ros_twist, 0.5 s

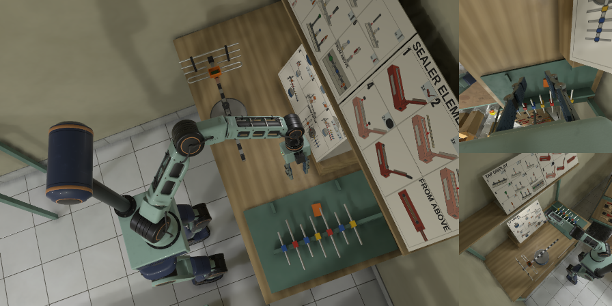R 594 31 160, -1 -29 -96, 100 4 -3, 49. Base. Camera 370 -372 1782, 0 33 -94, 94 -32 -11

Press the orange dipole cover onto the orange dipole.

twist: {linear: {x: 0.065, y: -0.188, z: -0.077}, angular: {x: -0.08, y: -0.01, z: -0.33}}
gripper: {position: 0.049}
cmd_vel: {linear: {x: 0.000, y: 0.000}, angular: {z: 0.000}}
